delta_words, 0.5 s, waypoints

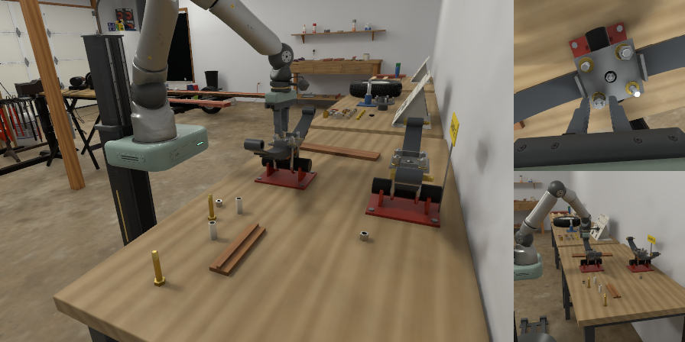R 71 256 1011, 0 100 -1, -64 0 -77, 28. Base. Camera 1216, -1 37 93, 100 3 0

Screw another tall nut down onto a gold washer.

R right 0 close 28 B500500500
